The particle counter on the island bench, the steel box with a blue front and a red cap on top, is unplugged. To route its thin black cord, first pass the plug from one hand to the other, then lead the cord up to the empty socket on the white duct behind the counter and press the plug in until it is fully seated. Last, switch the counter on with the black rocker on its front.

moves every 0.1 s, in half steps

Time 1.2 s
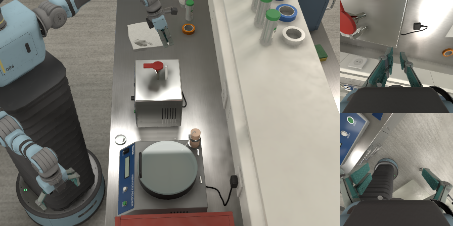C554 R408824398500600500432500427120e367786437 L502806568532595495472515595017e441758613

L563568530474428495500e508528493
L555562527471432495500e505516496
L552558521465432496500e504506495
L547558518462432497500e501508498
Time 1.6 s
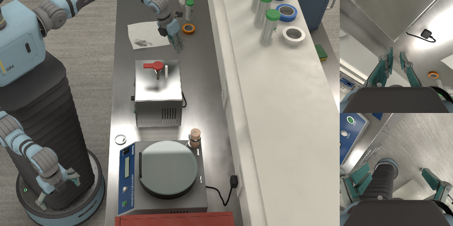C554 R408824399500600500432500427120e367786437 L514820574537593490431534563017e442763612

L544552515461434495500e501508498
L542554511458438493500e502516497
L540556510456440492500e501510498
L536558512453444489500e498530503
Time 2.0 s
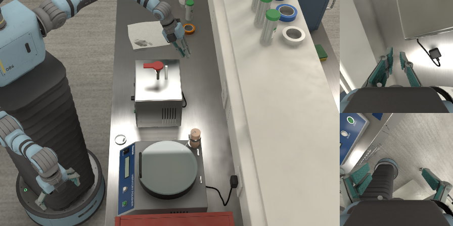C554 R408824399500600500432500427120e367786437 L522832577546586481414549514017e442765611

L533556513451448485500e489554512
L527552510452454481500e489540512
L517546508450462477500e494512505
L507536508445466476500e499500502
